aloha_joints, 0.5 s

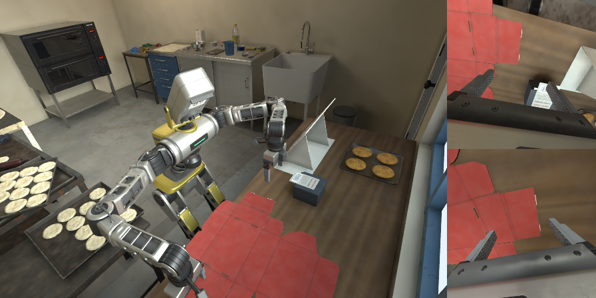R joints 103 71 -103 82 -82 90 4, 447 -453 80, -1 7 -100, 11 -99 -7, 110. L joints 103 29 -86 95 -78 99 -112, 439 94 170, 0 0 -100, 0 100 0, 110. Torso joints 313. Base. Camera 798 -638 865, -53 62 -57, 79 60 -9
[1.799, 0.508, -1.501, 1.664, -1.354, 1.729, -1.961, 1.00, 1.795, 1.246, -1.794, 1.428, -1.429, 1.567, 0.066, 1.00, 0.313, 0.000, 0.000, 0.000]

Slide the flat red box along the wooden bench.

[1.662, 0.457, -1.561, 1.818, -1.470, 1.545, -1.692, 1.00, 1.762, 1.248, -1.801, 1.431, -1.434, 1.528, 0.063, 1.00, 0.313, 0.000, 0.000, 0.000]
